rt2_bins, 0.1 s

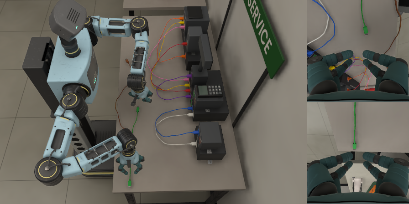R 293 -430 119, 1 -26 -97, 100 4 0, 17, tips 19 -17 109, 19 17 109, -19 22 131, -19 -21 131. L 350 -48 145, 12 24 -96, -91 42 -1, 17, tips 19 17 109, 19 -16 109, -19 -21 131, -19 21 131. Base. Camera 382 -783 1270, 2 53 -85, 100 -3 1

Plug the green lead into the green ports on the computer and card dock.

0 126 126 122 128 128 124 215 128 128 128 128 128 128 128 128 128 128 128 128 122 124 116 128 129 143 216 128 128 128 128 128 128 128 128 128 128 128 128 128 128 128
